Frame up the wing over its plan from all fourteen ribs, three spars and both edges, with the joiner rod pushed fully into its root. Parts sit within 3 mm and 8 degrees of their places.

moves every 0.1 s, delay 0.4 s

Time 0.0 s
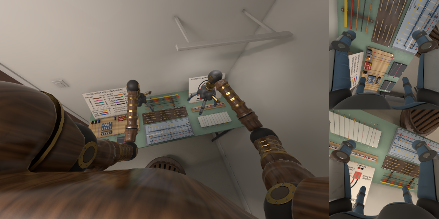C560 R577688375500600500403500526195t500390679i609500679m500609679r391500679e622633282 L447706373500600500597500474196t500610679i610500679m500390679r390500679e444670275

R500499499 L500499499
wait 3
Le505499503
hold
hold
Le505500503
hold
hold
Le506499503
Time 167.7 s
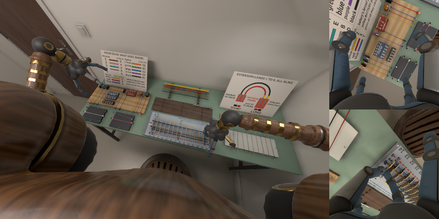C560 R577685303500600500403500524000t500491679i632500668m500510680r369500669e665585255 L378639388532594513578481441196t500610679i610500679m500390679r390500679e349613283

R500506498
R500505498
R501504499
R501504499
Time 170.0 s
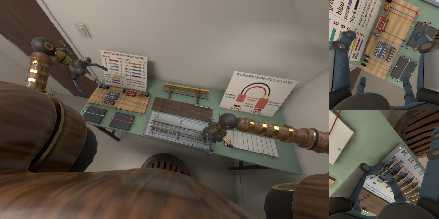C560 R578692302500600500403500524013t500484679i644500659m500516679r356500659e664589254 L378639388532594513578482441196t500610679i610500679m500390679r390500679e349613283

R497489510500504500500i501500499
R494495520500508500500
R490499531500513500500
R486500542500517500500
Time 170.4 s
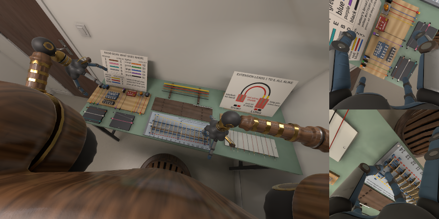C560 R578686303499600501403499525013t500484679i645500659m500516679r354500657e665586254 L378639388532594513578482441196t500610679i610500679m500390679r390500679e349613283

R483499551500520500500
R481499558500523500500e474519542
R481500561501524500500e470517544
R480500561501524500500e469516542
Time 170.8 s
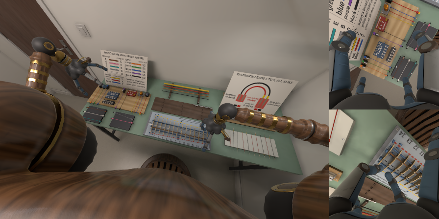C560 R574684314499600500408499540013t500484678i645500659m500516679r354500658e663588260 L378639388532594513579482441196t500610679i610500679m500390679r390500679e349613283

R480500561501524500500e466514541
R481499562502524499500e464510541
R480499562502525500500e462508540
R480499561502525500500e460506539
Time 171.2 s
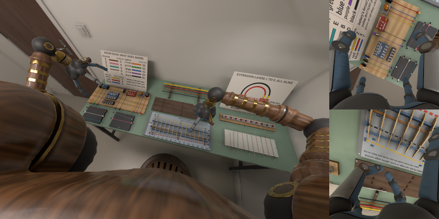C560 R566684340500600499428500569013t500484678i645500659m500516679r354500658e652597278 L378639388532594513579482441196t500610679i610500679m500390679r390500679e349613283

R481499562502524500500e457502538
R481499562502524500500e454499538
R481499562502524499500e450497537
R481500559502523499500e448496534
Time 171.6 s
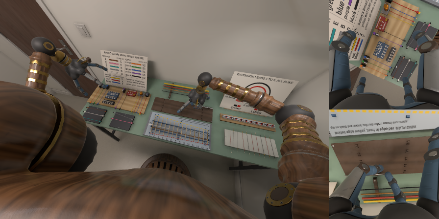C560 R557684368499600499459501591013t500484678i645500659m500516679r354500658e636601296 L378639388532594513579482441196t500610679i610500679m500390679r390500679e349613283

R483501555502522500500e448493531
R487502547503518500500
R490502536503514499500
R493502524503510499500
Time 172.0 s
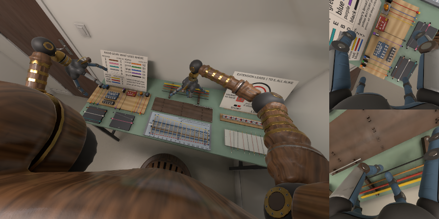C560 R548684395500600498495502600013t500484678i645500659m500516679r354500658e616601313 L378639388532594513579482441196t500610679i610500679m500390679r390500679e349613282

R497501514503506500500
R500500506
hold
hold
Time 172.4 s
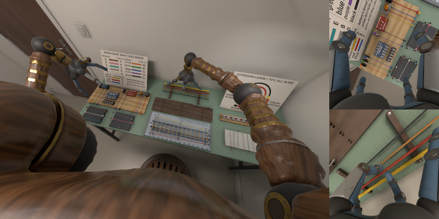C560 R542685413500600498521502598013t500484678i645500659m500516679r354500658e596598324 L378639388532594513579482441196t500610679i610500679m500390679r390500679e350613282

hold
R501505499
R501511499
R501513498
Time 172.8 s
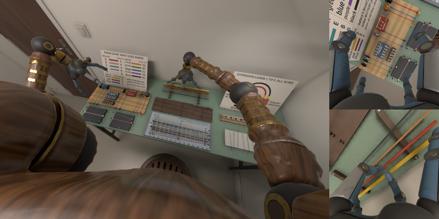C560 R542686416499600500524500597013t500484678i645500659m500516679r354500658e592598325 L378639388532594513579482441196t500610679i610500679m500390679r390500679e349613282

R501510497
R501507498
R501504498
R500502498
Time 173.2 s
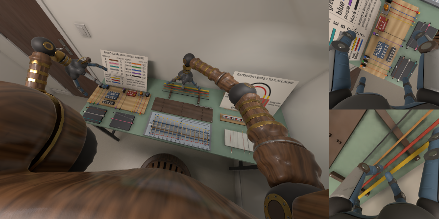C560 R542689416500600500524500597013t500484678i645500659m500516679r354500658e591599325 L378639388532594513578482441196t500610679i610500679m500390679r390500679e349613282

hold
hold
hold
Rt500504500m500496500
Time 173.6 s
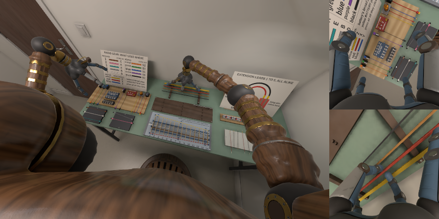C560 R542692416500600500524500597013t500484678i645500659m500516679r354500658e590601325 L378639388532594513579482441196t500610679i610500679m500390679r390500679e349613282

hold
Rt500504500m500495500
Rt500504500m500495500
Rt500500499m500499499
Rt500501499i499500500m500497498r502500501
Ri498500501m500497497r503500503
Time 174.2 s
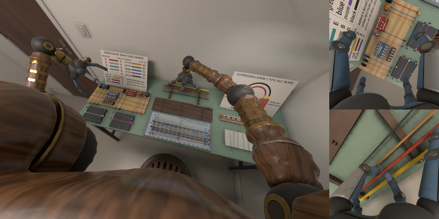C560 R542693416500600500524500597008t500486679i645500659m500514679r354500658e590601325 L378639388532594513579482441196t500610679i610500679m500390679r390500679e349613282

Rt500503499i498500502m500496498r503500503
Rr506500505
Ri502500498r503500503
R501496498
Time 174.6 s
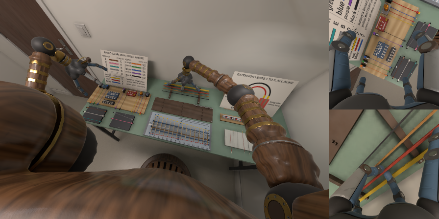C560 R542693416500600500524500597006t500487679i644500659m500513679r355500658e590601325 L378639388532594513578482441196t500610679i610500679m500390679r390500679e349613282

R501491498
R501483499e500489505
R500475499
R500474497
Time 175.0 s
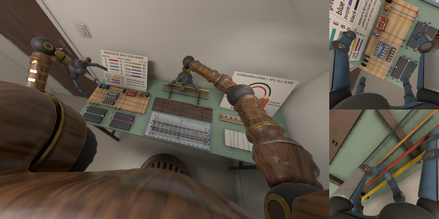C560 R542693416500600500524500597005t500488679i640500663m500512679r362500665e590601325 L378639388532594513578482441196t500610679i610500679m500390679r390500679e349613282

R500481493
R499488488
R497495481
R495499472
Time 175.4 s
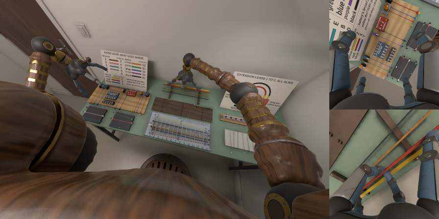C560 R542686416500600501524500597005t500488679i636500666m500512679r361500664e593598325 L378639388532594513578482441196t500610679i610500679m500390679r390500679e349613282

R493499464e517507491
R492499457e519508489
R491500451499499500500e520511486
R489500447e518513485
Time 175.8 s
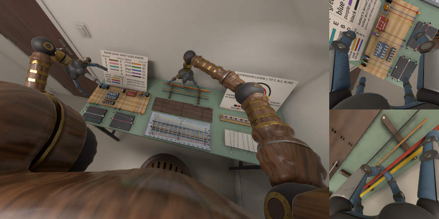C560 R541681411500600501524499597005t500488679i636500666m500512679r361500664e598598323 L378639388532594513578481441196t500610679i610500679m500390679r390500679e350613282

R489499446e516512485
R489500447e513512486
R490501446e511513487
R490500446498499499500e509513487
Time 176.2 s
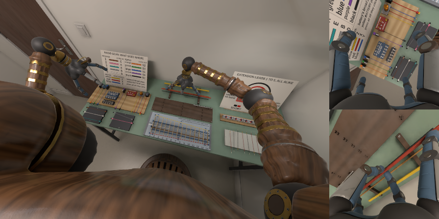C560 R537681394500600501523499597005t500488679i636500666m500512679r361500664e609602317 L378639388532594513578481441196t500610679i610500679m500390679r390500679e349613282

R489500446e507512488
R488500447e506512488
R489500447e505513488
R489500446499499500500e503512489
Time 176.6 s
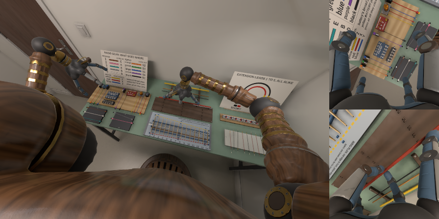C560 R532680371500600501523499597005t500488679i636500666m500512679r361500664e617607309 L378639388532594513578481441196t500610679i610500679m500390679r390500679e349613282

R490500446e502511491
R489500446e499512492
R489500447e497513492
R490501450e495512493
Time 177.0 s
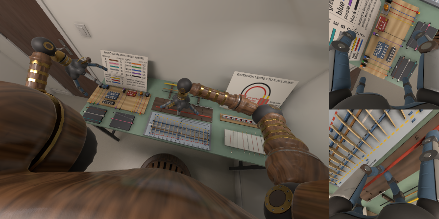C560 R526681348501600501522499597005t500488679i636500666m500512679r361500664e621613303 L378639388532594513578481441196t500610679i610500679m500390679r390500679e349613283

R491504455e494512494
R493507462499499499500
R494510469
R496511477
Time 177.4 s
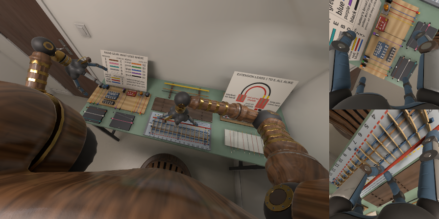C560 R521680325501600501522499598005t500488679i636500666m500512679r361500664e622618298 L378639388532594513578481441196t500610679i610500679m500390679r390500679e349613283

R498508485
R499504492
R500501496
hold
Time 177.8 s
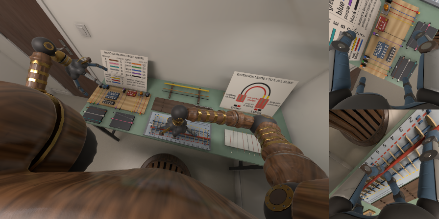C560 R518684308501600501521499598005t500488679i636500666m500512679r361500664e619624296 L378639388532594513578481441196t500610679i610500679m500390679r390500679e350613283

R501500499
hold
hold
R500506496500499501500
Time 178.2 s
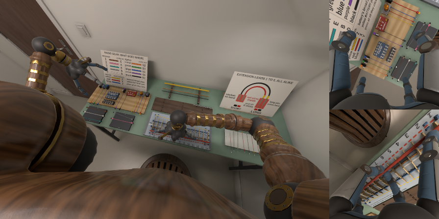C560 R517686304502600500521500598005t500488679i636500666m500512679r361500664e619626294 L378639388532594513578482441196t500610679i610500679m500390679r390500679e350613283

R499512494
R500511495
R500508497
R500505498
R501503499
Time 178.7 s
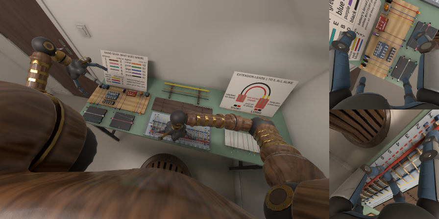C560 R517687304501600500520500598005t500488679i636500666m500512679r361500664e619626294 L378639388532594513578482441196t500610679i610500679m500390679r390500679e350613283

R501502499
R501502499
hold
hold
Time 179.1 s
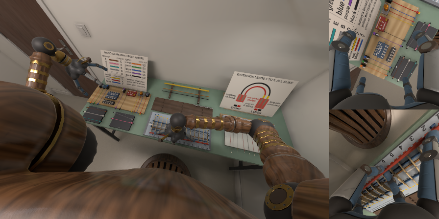C560 R516691303501600500520500598005t500488679i636500666m500512679r361500664e619627292 L378639388532594513578482441196t500610679i610500679m500390679r390500679e350613283

R500499499
hold
Ri503500497m500497499r499500499
Rt500501500i501500499m500499500
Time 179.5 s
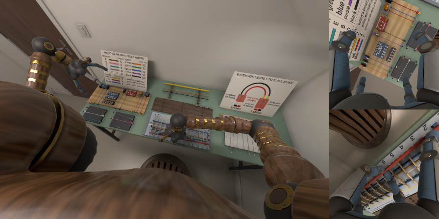C560 R516692303501600500520500598005t500488679i636500666m500512679r361500664e619628292 L378639388532594513578482441196t500610679i610500679m500390679r390500679e350613283

Rt500499500i501500500m500501500r499500500
Rt500498500r499500499
Rt500498500m500502500
Rt500497500i501500500m500503500
Rt500497500i503500498m500504500r498500499
Ri505500496r496500497
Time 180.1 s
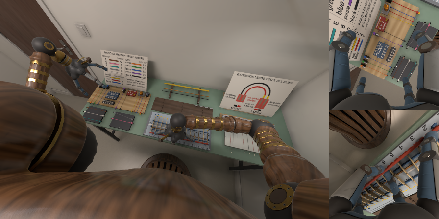C560 R516692303501600500520500598006t500487679i634500668m500513679r362500665e619628292 L378639388532594513578482441196t500610679i610500679m500390679r390500679e350613283

Ri506500495r496500496
hold
hold
Rm500502501
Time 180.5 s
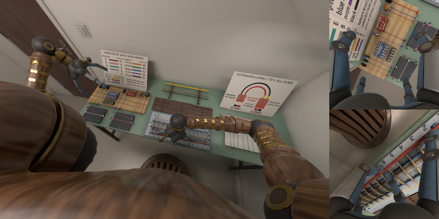C560 R516692303501600500520500598011t500484679i637500665m500515679r361500663e619628292 L378639388532594513578482441196t500610679i610500679m500390679r390500679e350613283

Ri501500499
Rm500503501r495500496
R501499499
R501497499
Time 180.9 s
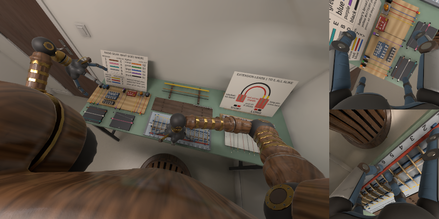C560 R516692303501600500520500598013t500483679i642500661m500516678r362500664e619628292 L378639388532594513578482441196t500610679i610500679m500390679r390500679e350613283

R501496499r497500497e500497504
R500497499
Ri504500497m500499500r498500498
Ri505500496r495500496
Rr495500496
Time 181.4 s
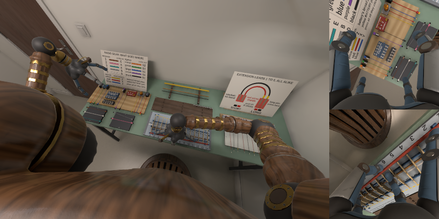C560 R516692303501600500520500598015t500483679i640500663m500517679r358500661e619628292 L378639388532594513578482441196t500610679i610500679m500390679r390500679e350613283

R501499499i503500497r495500496
R501496499
R501493499i503500497
R501488499
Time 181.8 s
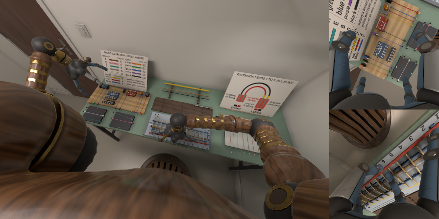C560 R516691303501600500520500598015t500483679i643500660m500518679r359500662e619627293 L378639388532594513579482441196t500610679i610500679m500390679r390500679e349613283

R501485500
R502486504i504500496
R504491510
R508495522i504500496
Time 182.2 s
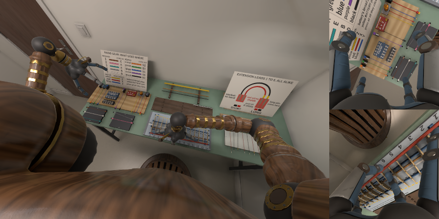C560 R516689303501600500520500598015t500483679i643500660m500517679r355500658e619626293 L378639388532594513578482441196t500610679i610500679m500390679r390500679e349613283

R511498534e507487506
R514500547500501501500e508484507
R517500556e507484508
R519499560e504485509
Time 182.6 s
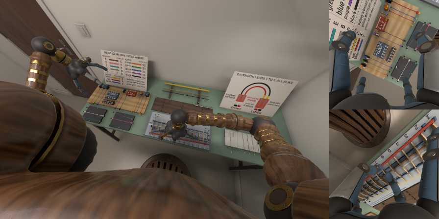C560 R517684305501600500520500598015t500483679i643500660m500517679r354500658e620625295 L378639388532594513578482441196t500610679i610500679m500390679r390500679e350613283

R519499562501501500500e501484511
R519499562e498484513
R520499562501501500500e495486514
R519499562e492486516
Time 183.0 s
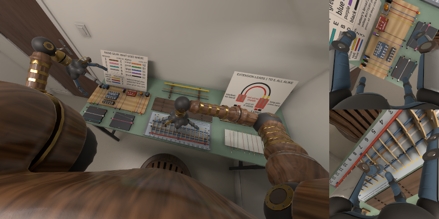C560 R523684325500600499521501598015t500483679i643500660m500517679r354500658e623619297 L378639388532594513579482441196t500610679i610500679m500390679r390500679e349613283

R519499562502501500500e489485518
R518499562e486486519
R519500562502501500500e482486520
R519501561e479487520
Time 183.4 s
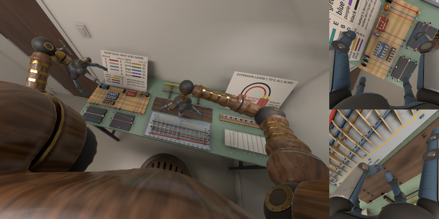C560 R531684353500600499522501598015t500483679i643500660m500517679r354500658e622612303 L378639388532594513579482441196t500610679i610500679m500390679r390500679e349613283

R518501558502501500500e476487521
R515503549e475490519
R512505539e476493516
R509504526
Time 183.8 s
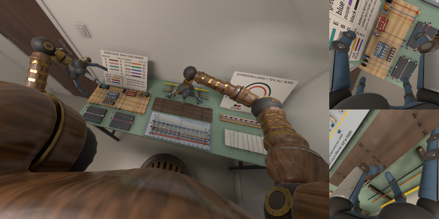C560 R539684380500600499523501597015t500483679i643500660m500517679r354500658e616605311 L378639388532594513579482441196t500610679i610500679m500390679r390500679e349613282

R506503515
hold
R501500500
hold
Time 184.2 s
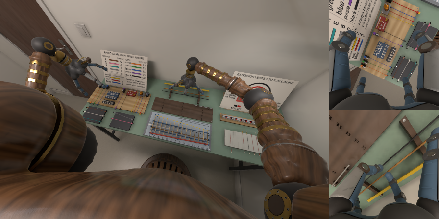C560 R546685403500600498524502597015t500483679i643500660m500517679r354500658e606600318 L378639388532594513579482441196t500610679i610500679m500390679r390500679e349613282

hold
R500506498
R500513498
R500513499
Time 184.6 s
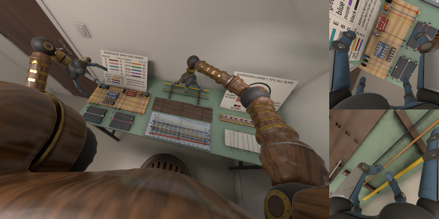C560 R548686407500600500524500597015t500483679i643500660m500517679r354500658e604600320 L378639388532594513579482441196t500610679i610500679m500390679r390500679e349613282

R501510499
R501507498
R501505498500501500500
R500502499
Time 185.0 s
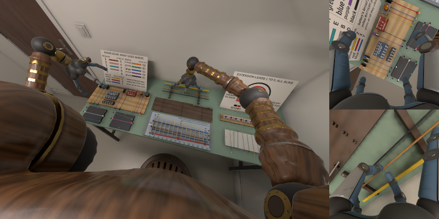C560 R547689407500600500524500597015t500483679i643500660m500517679r354500658e603602320 L378639388532594513578482441196t500610679i610500679m500390679r390500679e349613282

hold
hold
R501499498
Rt500503500i503500497m500497500
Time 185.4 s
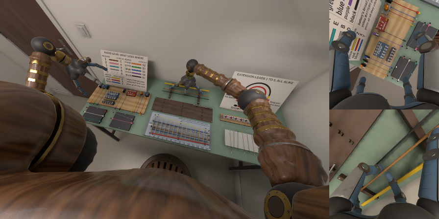C560 R548693407500600500524500597015t500483679i643500660m500517679r354500658e602603319 L378639388532594513578482441196t500610679i610500679m500390679r390500679e349613282

Rt500505500m500494500
Rt500505500
Rt500505500m500494499
Rt500505500m500494499
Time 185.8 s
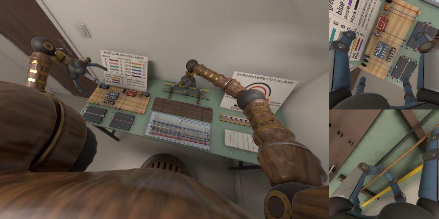C560 R548693407500600500525500597015t500483679i643500660m500517679r354500658e602604319 L378639388532594513578482441196t500610679i610500679m500390679r390500679e349613282

Rt500505500m500494500
Rt500502498i503500497m500496497r501500501
Ri501500499m500496497r503500503
Ri500500499r504500504
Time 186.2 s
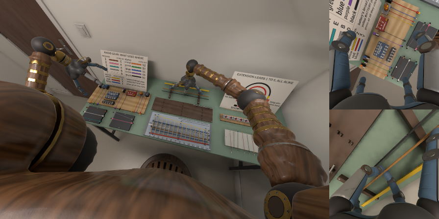C560 R547693407500600500525500597003t500489679i642500661m500512679r354500658e602604319 L378639388532594513578482441196t500610679i610500679m500390679r390500679e349613282

Ri500500499m500497498
hold
hold
R501498499
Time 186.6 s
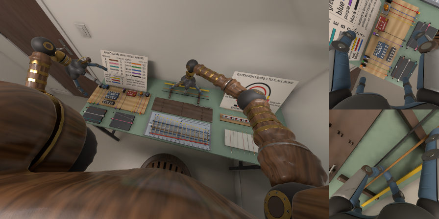C560 R548693407500600500525500597002t500489679i641500662m500511679r356500659e602604319 L378639388532594513579482441196t500610679i610500679m500390679r390500679e349613282

R501493499
R501487499i505500496r501500501
R501479499e502489504
R500473498e504486504
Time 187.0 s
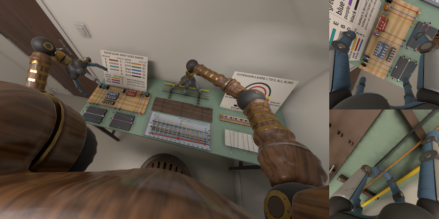C560 R547693407500600500525500597002t500489679i636500666m500511679r358500661e602604319 L378639388532594513578482441196t500610679i610500679m500390679r390500679e349613282

R500475495e504489503
R499483489499500501500
R497492482498500501500
R495497474497500501500
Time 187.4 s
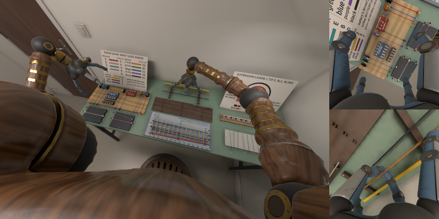C560 R548687407500600500525500597002t500489679i637500665m500511679r359500662e604601320 L378639388532594513578481441196t500610679i610500679m500390679r390500679e349613282

R494499464495500501500e510507492
R492500456495499501500e513508489
R491500451494500501500e514510487
R490500448494500502500e513512486
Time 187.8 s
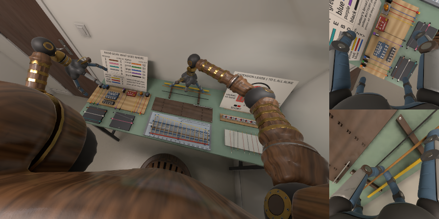C560 R546681401499600499525501597002t500489679i638500664m500511679r359500662e608599318 L378639388532594513578481441196t500610679i610500679m500390679r390500679e349613282

R490500447494500502500e512513486
R491500447493500501500e510513486
R491500448493500501500e508513487
R490500448493500502500e507513486
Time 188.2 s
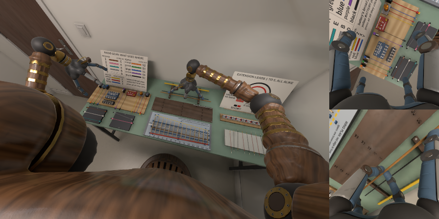C560 R542681382498600492524508597002t500489679i638500664m500511679r359500662e615603313 L378639388532594513578481441196t500610679i610500679m500390679r390500679e349613282

R490500447493500502500e506513486
R490500447493500502500e505514486
R490500448493500501500e504514487
R490500448493499501500e503514487
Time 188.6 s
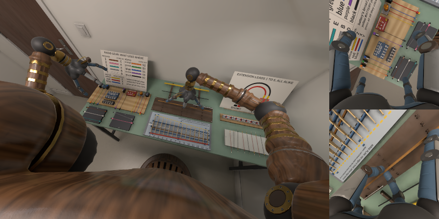C560 R537681359496599484524516596002t500489679i638500664m500511679r359500662e621609305 L378639388532594513578481441196t500610679i610500679m500390679r390500679e349613282

R490502449494499502500e503514486
R491504453494500502500
R493508460494500501500
R495510469
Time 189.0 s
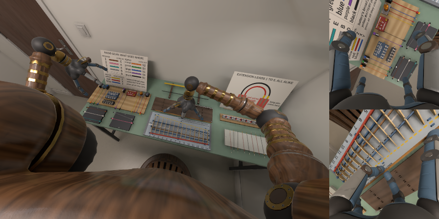C560 R533681337494597476524525594002t500489679i638500664m500511679r359500662e625615298 L378639388532594513578481441196t500610679i610500679m500390679r390500679e349613283

R496508479497500500500
R498505487
R500502493
R500500497499500501500
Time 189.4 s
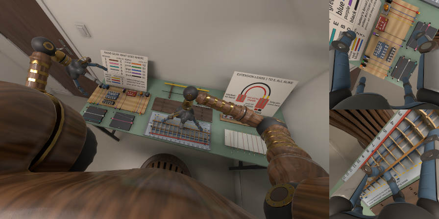C560 R529683318492595469523532592002t500489679i638500664m500511679r359500662e627621291 L378639388532594513578481441196t500610679i610500679m500390679r390500679e349613283

hold
R501500499
hold
hold
